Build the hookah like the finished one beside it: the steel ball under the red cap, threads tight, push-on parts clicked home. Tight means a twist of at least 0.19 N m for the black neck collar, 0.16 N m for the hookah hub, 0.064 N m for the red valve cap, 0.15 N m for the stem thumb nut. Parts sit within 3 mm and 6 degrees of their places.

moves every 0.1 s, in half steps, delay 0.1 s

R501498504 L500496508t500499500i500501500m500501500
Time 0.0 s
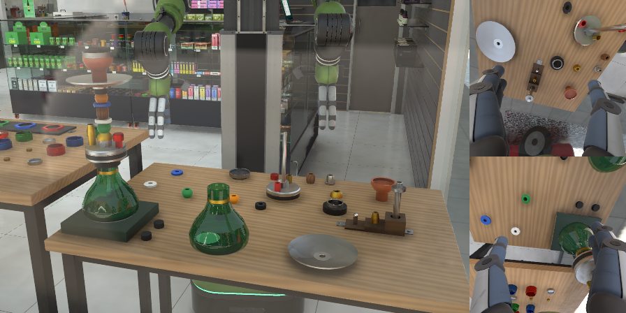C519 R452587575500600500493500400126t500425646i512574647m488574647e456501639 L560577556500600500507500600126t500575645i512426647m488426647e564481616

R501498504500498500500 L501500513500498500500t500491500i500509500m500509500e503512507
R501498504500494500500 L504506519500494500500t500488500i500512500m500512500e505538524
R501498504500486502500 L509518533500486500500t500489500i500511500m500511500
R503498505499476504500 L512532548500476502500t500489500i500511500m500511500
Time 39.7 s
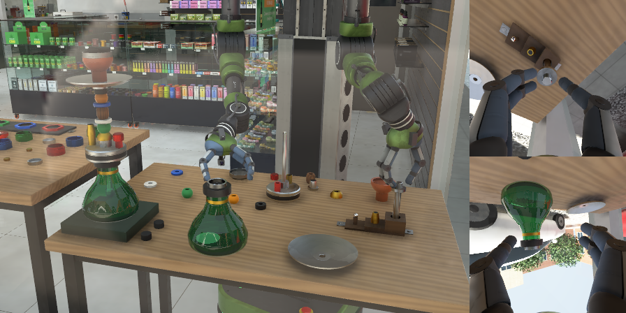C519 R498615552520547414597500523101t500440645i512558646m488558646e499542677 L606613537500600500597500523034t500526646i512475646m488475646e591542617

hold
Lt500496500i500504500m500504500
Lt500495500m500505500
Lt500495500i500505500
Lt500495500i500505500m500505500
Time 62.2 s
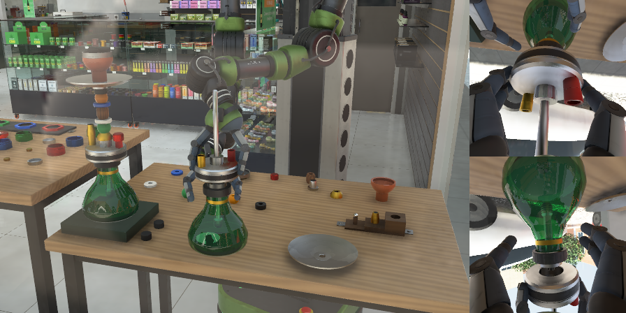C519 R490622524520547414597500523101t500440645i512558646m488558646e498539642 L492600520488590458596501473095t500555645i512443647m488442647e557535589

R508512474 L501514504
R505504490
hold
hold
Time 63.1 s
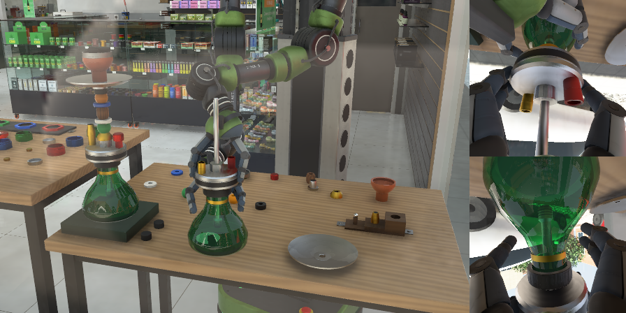C519 R491623521520547414597500523101t500441645i512558646m488558646e499537635 L492602520487590458596501472095t500555645i512443647m488442647e558535589

Rt500506500m500494500 L506498498500572500500
Rt500506500i500494500m500494500 L506500498498584501500
Rt500506500i500494500m500494500 L505498496498592501500
Rt500506500m500494500 L505498496498594501500
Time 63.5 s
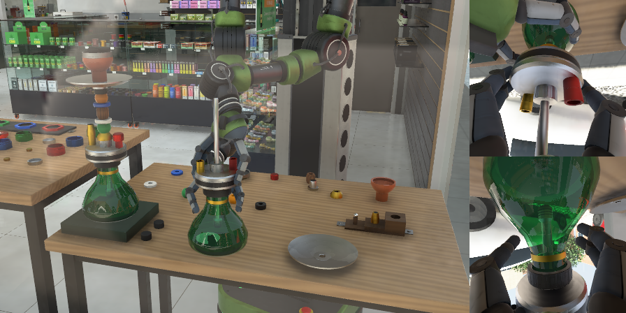C519 R491623521520547414597500523086t500448645i512551646m488551646e499537635 L492602519471590467577501436095t500555645i512443647m488442647e570540594

Rt500506500i500494500m500494500 L505500496500594500500
Rt500506500i500495500m500494500 L503500497500594500500
Rt500506500i500495500m500495500 L503500497498594501500
Rt500505500i500500501m500495500 L501500497498594501500
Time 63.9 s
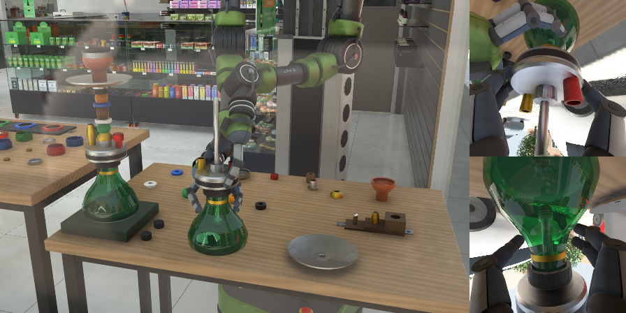C519 R492623521520547414597500523073t500455645i512547646m488544646e499537635 L492602519458590488531502405095t500555645i512443647m488442647e578541596

Rt500501500m500495500 L501500496498594501500
Rm500495500 L501500496500594500500
Ri500500499m500495500 L501498496501588502500
Ri500501499m500495500 L499498496501576502500
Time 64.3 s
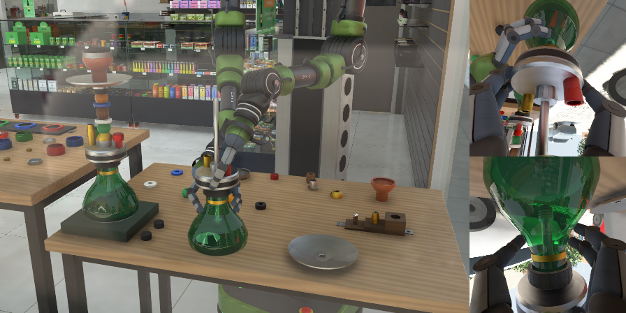C519 R491623521520547414597500523069t500457645i512548647m488538646e499537635 L492602519459590514471502404095t500555645i512443647m488442647e577541592

Rm500495500 L499498498499552503500
Rm500495500
Rt500505500i500496501m500498500
Rt500512499i500490500m500493499
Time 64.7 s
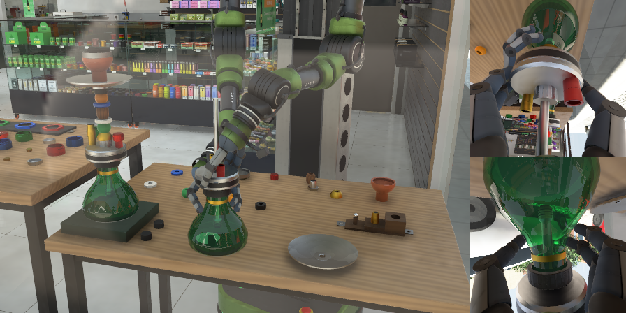C519 R491623521520547414597500523068t500457645i512549646m488535646e499537635 L492602518462590522451501413095t500555645i512443647m488442647e576540588

Rt500519497i500485500m500488498
Rt500519497i500486499m500487498
Rt500527494i500479498m500480496 L501500502t500491501i500508501m500507501
Rt500532492i500474497m500476494 L501500502500498500500t500501500i500501500m500501500
Rt500534490i500472496m500473493 L503502503502484499500t500502500i500499500m500499500
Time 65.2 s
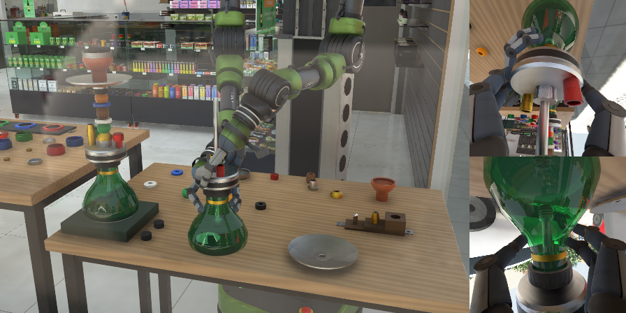C519 R491623521520547414597500523063t500460645i512545646m488534646e499537635 L492602518462590522450501413097t500555645i512442647m488441647e576540588

Rt500534490 L504502505503456497500t500503500i500498500m500498500
L503500508504430499500t500504500i500497500m500497500
L501498510504414499500t500508500i500495500m500495500
L501498510504404499500t500508500i500498500m500497500
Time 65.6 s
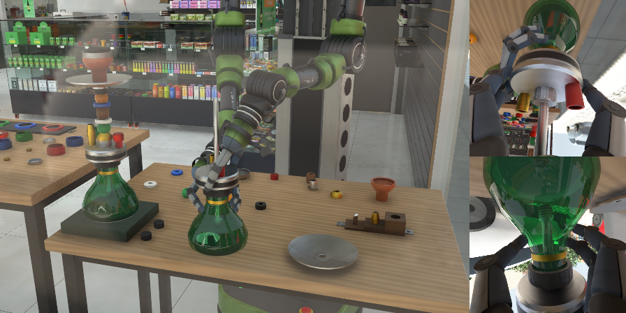C519 R491623521521547414597500523062t500460645i512545646m488534646e498537635 L492603519458590511481504402105t500561645i512439647m488437647e578541593

L499496509503394501500t500505500i500499500m500500499
L497496505503386501500t500501500m500502500
L497494503501380502500t500498500m500501500
L497494503501378502500
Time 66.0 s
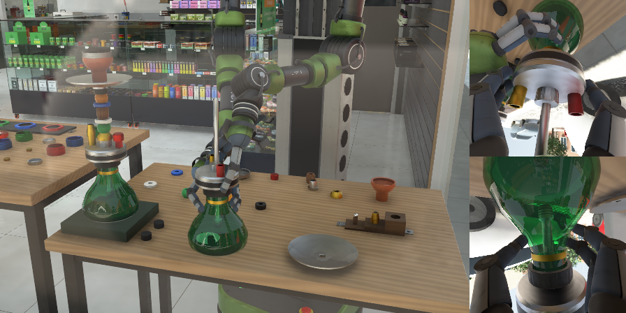C519 R491623521521547414597500523062t500460645i512545646m488534646e498537635 L492603520458590486543507410110t500565645i512438647m488437647e576541595

L497496505501378502500
L497496505500378500500
L496496506500378500500
L495496504500380500500
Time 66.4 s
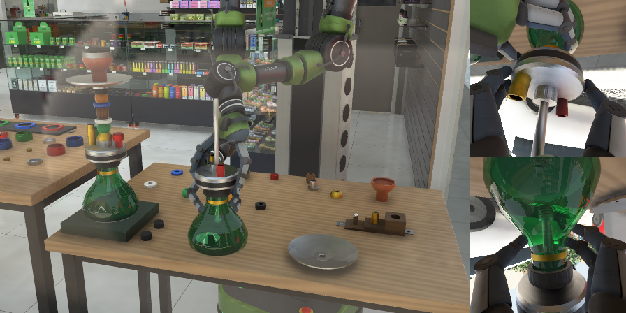C519 R491623521521547414597500523062t500460645i512545646m488534646e498537635 L492603520476589462592508461109t500564645i512438647m488437647e563537590

L495496504500388500500
L497496503500404500500
L499496503499436498500
hold
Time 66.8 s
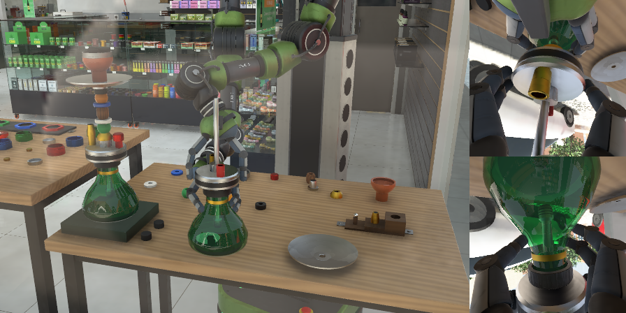C519 R491623521521547414597500523062t500460645i512545646m488534646e499537635 L491602520501589455598508517109t500563645i512438647m488437647e547529583

L503498501502490499500
hold
hold
hold
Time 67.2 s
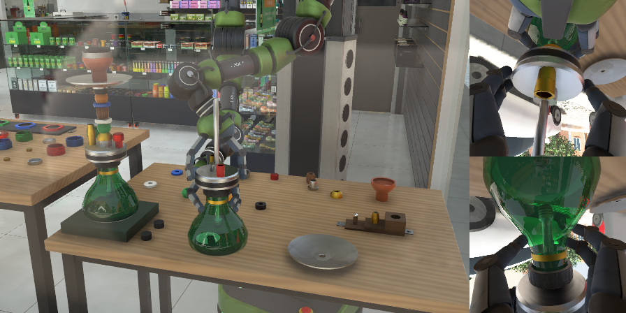C519 R491623521521547414597500523062t500460645i512545646m488534646e498537635 L492602520503589455597507521109t500563645i512438647m488437647e546528582

hold
Lt500495500i500504500m500505500
L503498501500502500500
Lt500495500i500504500
L503500501500508500500i500505500m500505500
L503500501500530500500t500500501m500505500
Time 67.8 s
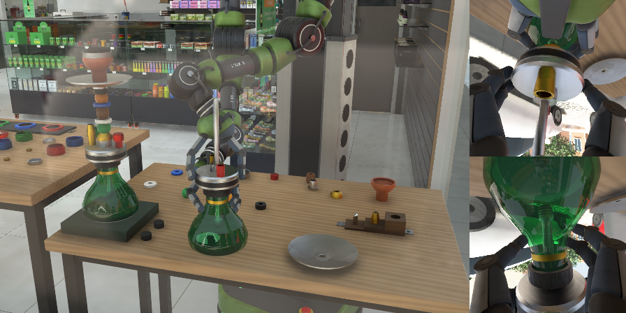C519 R491623521521547414597500523062t500460645i512545646m488534646e498537635 L492602520503590456598507521100t500559645i512441647m488441647e546528582

L504500501500558500500i500505500m500500499
L506500500501586502500i500505500m500499500
L508498499501604502500t500500499i500500501m500501500
L510498499498614501500t500492501i500504501m500507501
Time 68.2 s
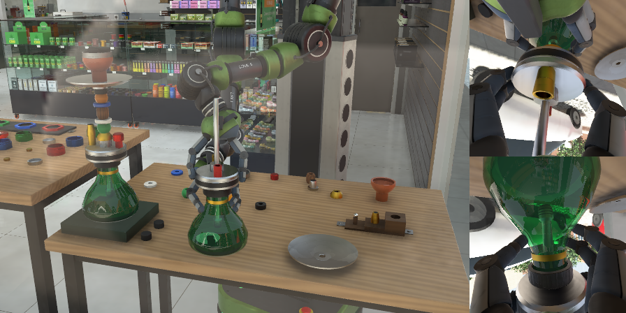C519 R491623521521547414597500524062t500460645i512545646m488534646e498537635 L491603520487590458599508486100t500561646i512445647m488442646e558535588

L510498499498618501500t500485501i500510501m500513501
L509498497497620499500t500480501i500516500m500516501
L508498497498620501500m500516501
L507498496498620501500i500516500m500518501
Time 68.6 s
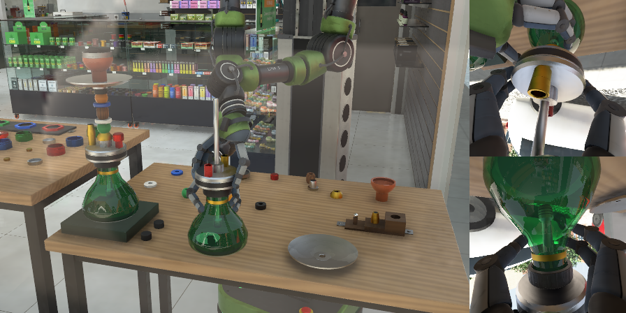C519 R491623521521547414597500523062t500460645i512545646m488534646e498537635 L492603519461590480560508420095t500557646i512445647m488444647e573540594

L505498496498618501500
L504498494498614501500
L504498494499608503500m500516500
L504498492499602503500
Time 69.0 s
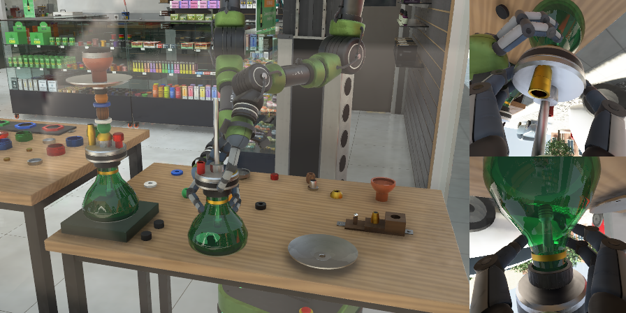C519 R491623521521547414597500523062t500460645i512545646m488534646e498537635 L492603519458590509497508400095t500558646i512446647m488445647e577541593

L502498493499596503500
L502496493499572503500
hold
L503496497501516502500
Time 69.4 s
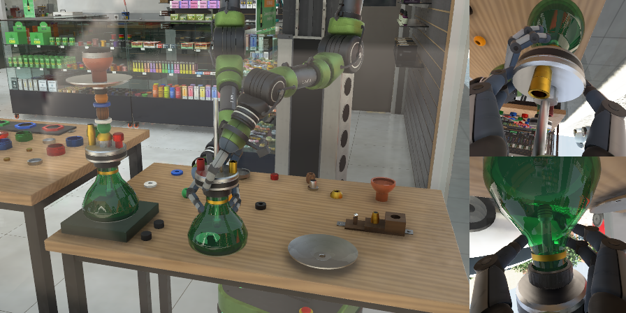C519 R491623521520547414597500523062t500461645i512545646m488534646e499537635 L492603519465590526454508412095t500557646i512446647m488444646e574539587

hold
hold
hold
Lt500488501i500510501m500511501
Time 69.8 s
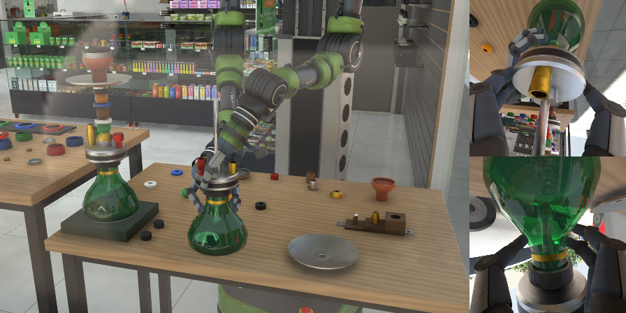C519 R491623521520547414597500523062t500461645i512545646m488534646e499537635 L492603519465590527452508413095t500557646i512446647m488445646e574539586

L504498499500494500500t500497500i500502500m500503500
L504498501500470500500t500501500i500499500m500499500
L505498503500442500500t500503500i500498500m500498500
L504498507500416500500t500504500i500497500m500497500
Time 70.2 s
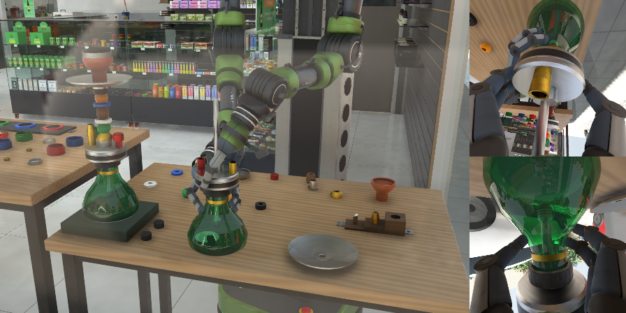C519 R491623521520547414597500523062t500461645i512545646m488534646e499537635 L492603519462590522465508407099t500560645i512444647m488442646e576540589

L503498508500404500500t500505500i500494500m500495500
L501498508500394500500t500505500
L498496507498388501500t500502500i500496500
L497498505498382501500i500498500
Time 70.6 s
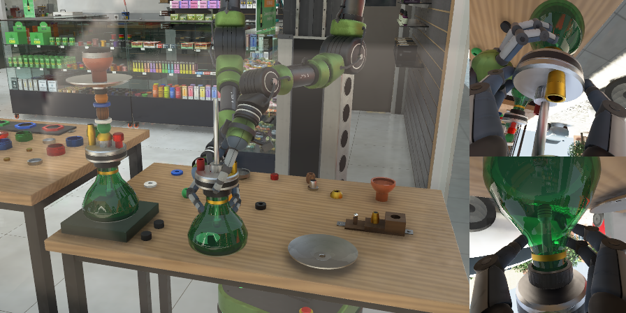C519 R491623521520547414597500523062t500461645i512545646m488534646e499537635 L493603520456590502514509401109t500565645i512439647m488438646e578541595

L497496503496380501500
L497496503496378501500t500499500
L495496504497378499500
L495496504497380499500
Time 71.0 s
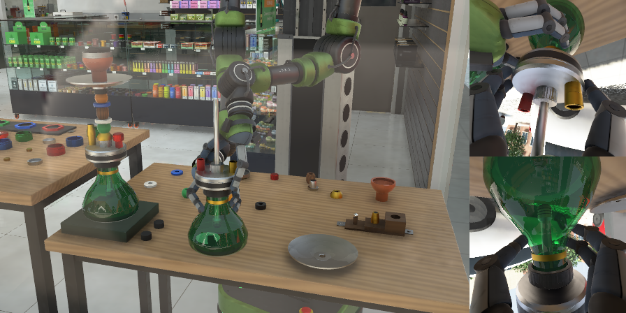C519 R491623521520547414597500523062t500461645i512545646m488534646e499537635 L492603520465590472575508434109t500564645i512438647m488437646e569539593

L493498504499380498500
L495498504500388500500
L495496504500398500500
L499496503499426498500
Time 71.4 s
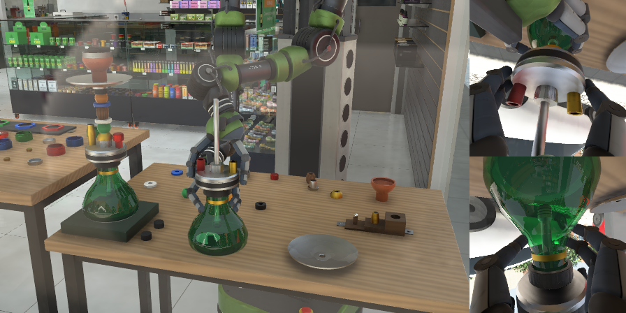C519 R491623521520547414597500523062t500461645i512545646m488534646e499537635 L491603520494589455600508503109t500564645i512438647m488437646e551531585

L501496502501458497500
hold
hold
hold
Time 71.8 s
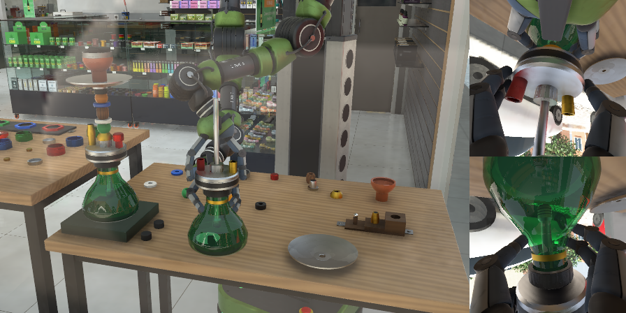C519 R491623521520547414597500523062t500461645i512545646m488534646e499537635 L491603520503589455597507521109t500564645i512438647m488437646e545528582

hold
Lt500495500i500504500m500506500
hold
L503498501500502500500t500495500i500504500m500506500
L503498501500508500500t500495500i500504500m500506500
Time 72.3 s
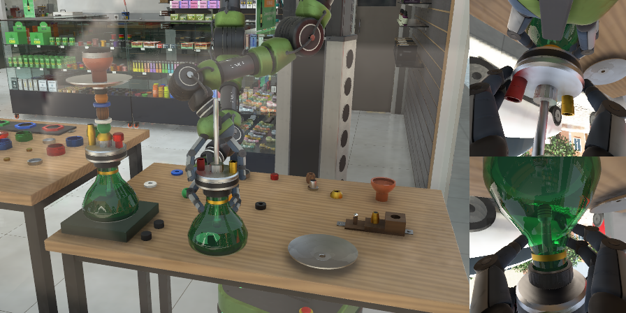C519 R491623521520547414597500523062t500461645i512545646m488534646e499537635 L492603520503590456598507521101t500559645i512441647m488442646e545528581

L504498501501530502500t500499500i500504500m500502500
Rt500533491m500473492 L504500501501558502500i500505500
L506500500498586501500i500505500
L508500499498604501500t500495501i500502500m500504501
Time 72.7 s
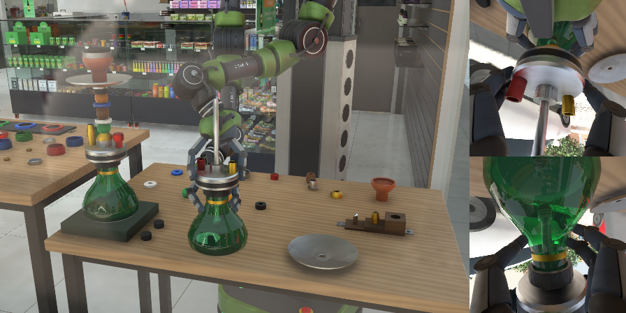C519 R491623521520547414597500523062t500461645i512545646m488534646e499537635 L491603520493590457600508501099t500559645i512444647m488443646e554533586

L510498499498614501500t500487501i500506501m500510501
L509498497500618500500t500480501i500511501m500515501
L509498497498620501500t500479501i500515501m500516501
L507498496498620501500t500479501i500516501m500518501
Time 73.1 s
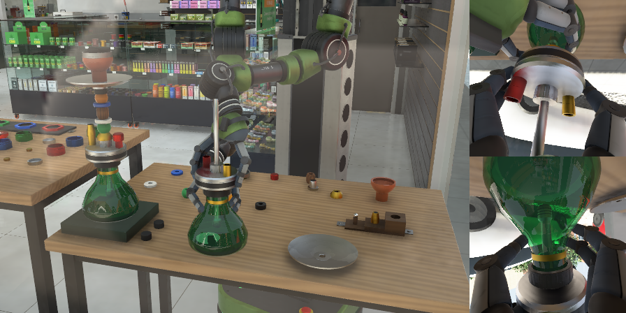C519 R491623521520547414597500523062t500461645i512545646m488534646e499537635 L492603519465590473573508432095t500557645i512445647m488444646e570540593

L505498496498620501500t500480500
L505498496498618501500
L504498494498614501500
L504498494499608503500
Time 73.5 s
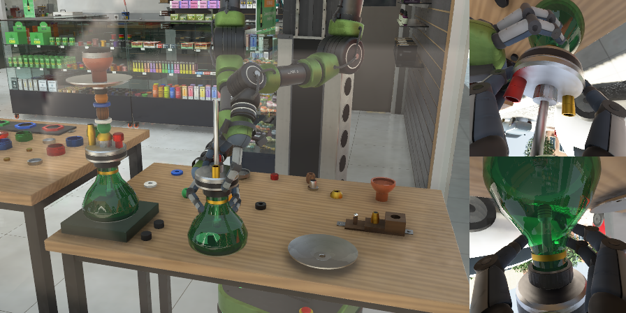C519 R491623521520547414597500523062t500461645i512545646m488534646e499537635 L492603519456590498521508403095t500557645i512445647m488445647e577541594

L503498495501602502500
L503498495501596502500
L501496496499572503500
L503496497499542503500
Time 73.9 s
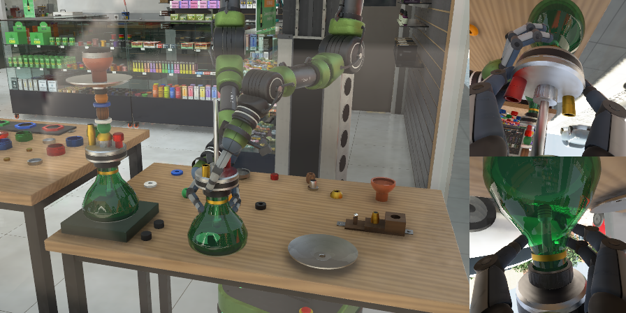C519 R491623521520547414597500523062t500461645i512545646m488534646e499537635 L492603519463590523463508408095t500557645i512445647m488445647e575539587

hold
hold
hold
hold
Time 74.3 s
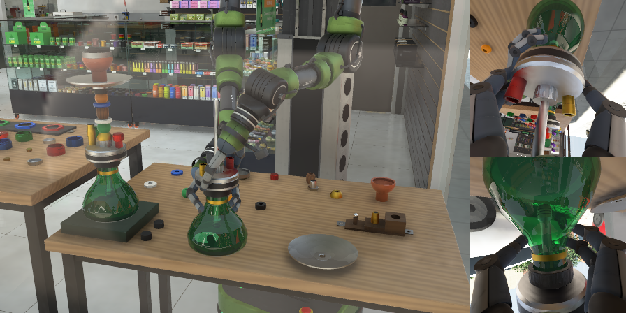C519 R491623520520547414597500523062t500461645i512545646m488534646e499537635 L492603519465590527452508413095t500557645i512445647m488444647e574539586

L503498501500498500500t500486501i500510501m500511501
L503498501500494500500t500497500i500502500m500503500
L503498503500468500500t500501500i500499500m500499500
L506498504500440500500t500502500i500498500m500498500
L505498509500414500500t500503500i500497500m500497500
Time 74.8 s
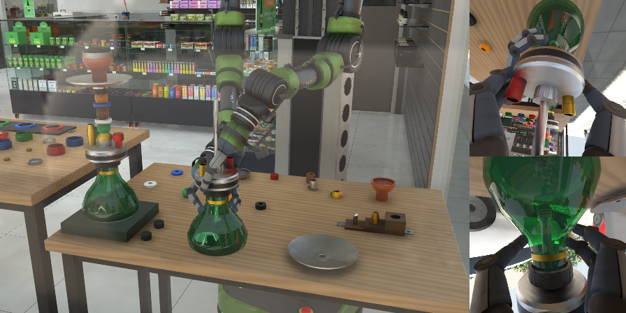C519 R491623520520547414597500523062t500461645i512545646m488534646e499537635 L492603519462590522465508406099t500559645i512443647m488442646e576540589

L503500509500402500500t500505500i500495500m500495500
L501498510500392500500t500505500i500495500
L498498507498384501500t500504501
L497496505496378501500t500501501
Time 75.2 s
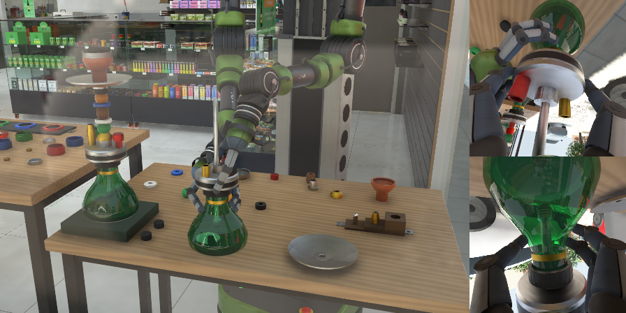C519 R491623520520547414597500523062t500461645i512545646m488534646e499537635 L493603520456590501516509402108t500564645i512439647m488438647e577541595

L497496503496376501500
L497496503496376501500
L495496504498376501500t500499500i500499500
L495496504499376498500
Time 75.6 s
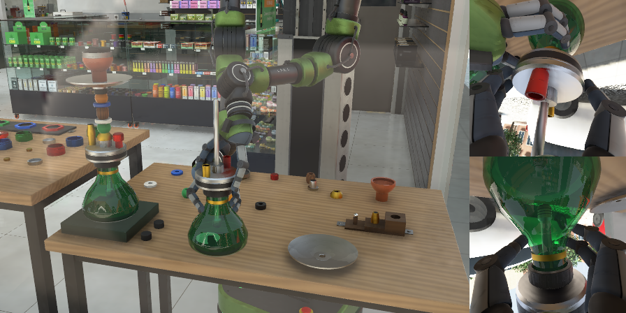C519 R491623521520547414597500523062t500461645i512545646m488534646e499537635 L492603520469589468582508444110t500565646i512438647m488437646e568539593

L493496504499376498500
L495496504499384498500
L495498504502394499500
L498496501502424499500
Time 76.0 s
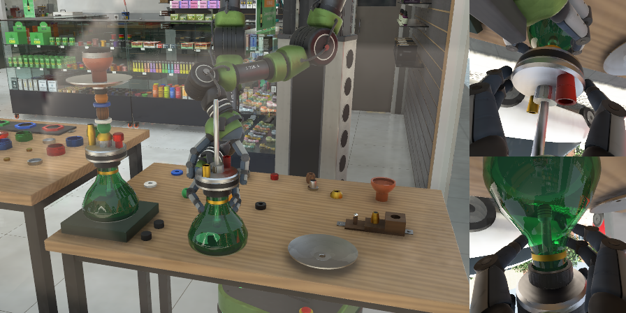C519 R491623521520547414597500523062t500461645i512545646m488534646e499537635 L491603520497589455599508509109t500564646i512437647m488437646e549530584

L500496500502456499500
hold
hold
hold
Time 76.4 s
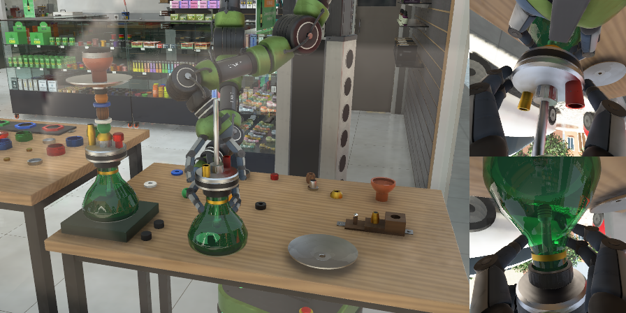C519 R491623521520547414597500523062t500461645i512545646m488534646e499537635 L491603520506589456596508528109t500564646i512437647m488437646e544526580

hold
L503498501500502500500t500496500i500504500m500505500
hold
Lt500496500m500505500
L503500501500508500500t500496500i500504500m500505500
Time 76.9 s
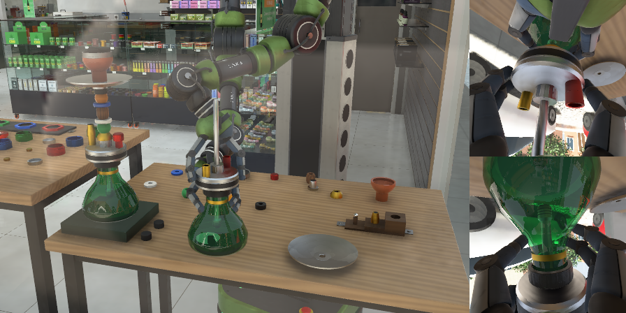C519 R491623521520547414597500523062t500461645i512545646m488534646e499537635 L492603520506590456596507527102t500560646i512441647m488441646e544526580

L503500501500532500500t500496500i500504500m500501500
L505500503500560500500t500496500i500504500
L507498502500588500500t500501500i500504500
L508498499498606501500t500499500i500500499m500502500
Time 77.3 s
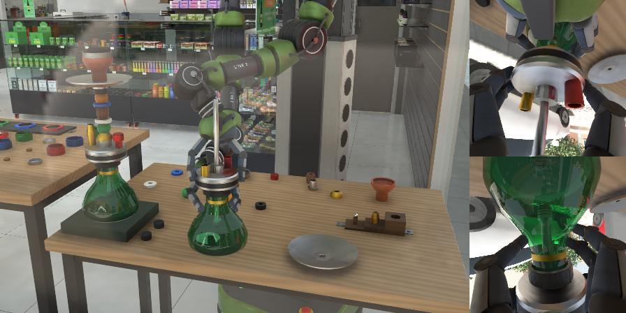C519 R491623521520547414597500523061t500461645i512545646m488534646e499537635 L492603520493590457600508499098t500559645i512444647m488442646e552532585

L510498499498618501500t500492501i500505501m500507501
L509498497498622501500t500483501i500510501m500513501
L509498497500624500500t500479500i500515501m500516501
L507498496498624501500
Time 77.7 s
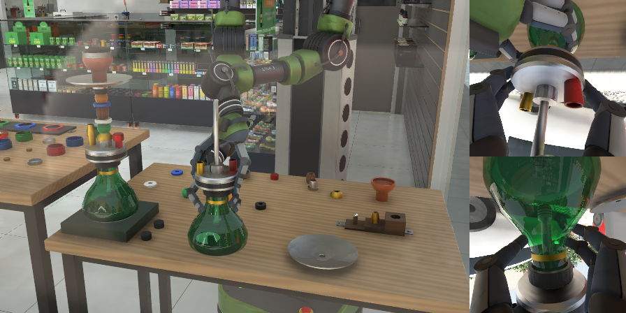C519 R491623521520547414597500523061t500461645i512545646m488534646e499537635 L492603520466590472576508435095t500556646i512444647m488444646e570539593

L505498496498622501500t500480500i500516501m500517501
L505498496498618501500
L503498497498614501500
L503498495498610501500
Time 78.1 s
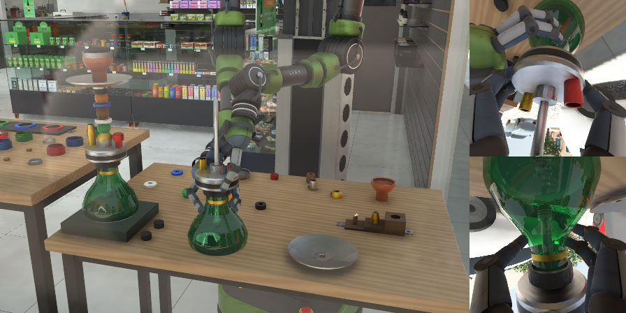C519 R491623520520547414597500523061t500461645i512545646m488534646e499537635 L492603519456590501516508402095t500557645i512445647m488444647e577541594

L503498495499604503500
L503498495501598502500
L501498496499576503500
L501498497499546503500
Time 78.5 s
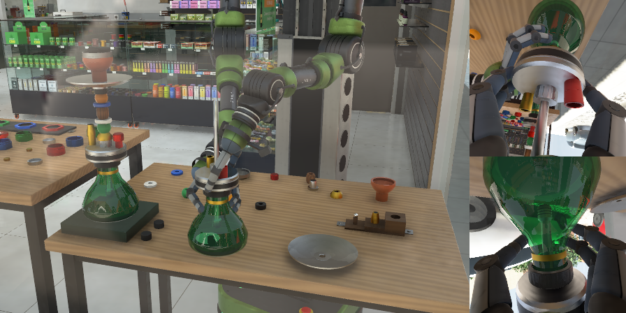C519 R491623520520547414597500523061t500461645i512545646m488534646e499537635 L492603519464590525457508410095t500557645i512445647m488444647e575540587

hold
L503496501500506500500
hold
hold
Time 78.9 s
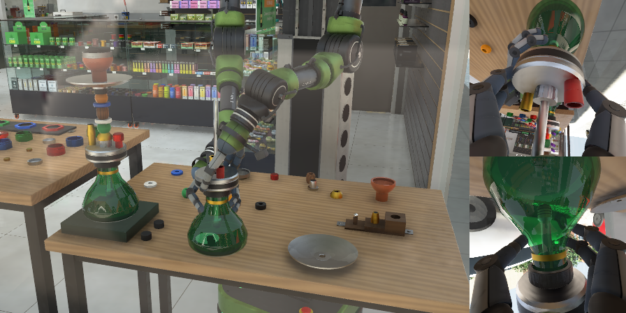C519 R491623520520547414597500523061t500461645i512545646m488534646e499537635 L492603519465590527452508413095t500557645i512445647m488444647e574539586

L503498501t500486501i500511501m500511501
L503498501500494500500t500496500i500503500m500503500
L505498503500468500500t500501500i500499500m500499500
L506498506500438500500t500502500i500498500m500498500
L505498509501414502500t500503500i500497500m500497500
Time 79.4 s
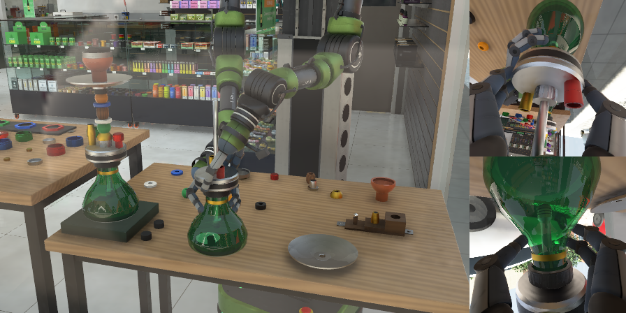C519 R491623520520547414597500523062t500461645i512545646m488534646e499537635 L492603519462590522466508406099t500559645i512443647m488442646e575540589

L501498510501402502500t500505500i500496500m500496500
L499498509500394500500t500506500i500495500m500496500
L498498507498386501500
L497498505496378499500t500501501
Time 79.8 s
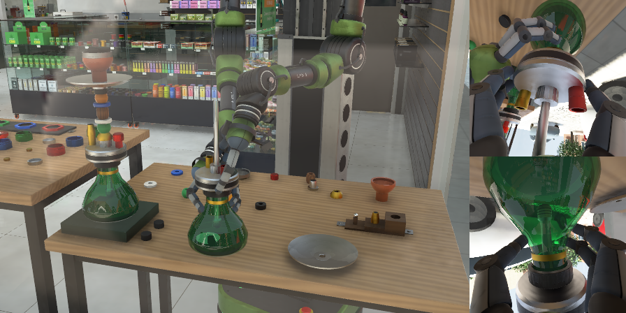C519 R491623520520547414597500523061t500461645i512545646m488534646e499537635 L492604520456590498524509403109t500565645i512439647m488438647e577541595

L497496503496374499500
L497496503496372499500
L495496504498370501500t500499500
L495496504498370501500
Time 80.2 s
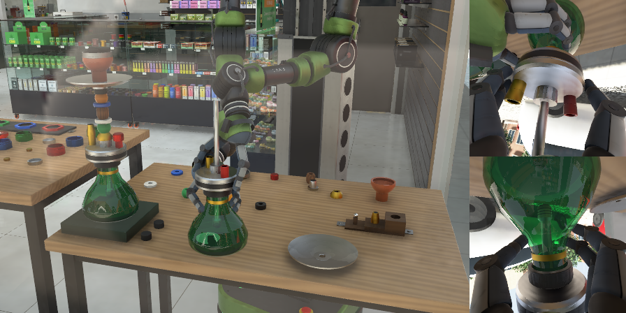C519 R491623521520547414597500523061t500461645i512545646m488534646e499537635 L492604520473589464588508453109t500564646i512438647m488438647e567539592

L493496504500370500500
L494496502499374498500
L494496502501380497500
L496496501501402497500
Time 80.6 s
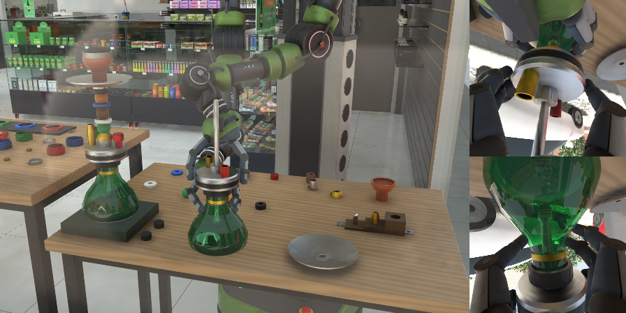C519 R491623521520547414597500523061t500461645i512545646m488534646e499537635 L491604520504589455597508524109t500564646i512438647m488438647e547529582

L501496502502440499500
L503496501
Rt500532492i500473495m500472491
hold
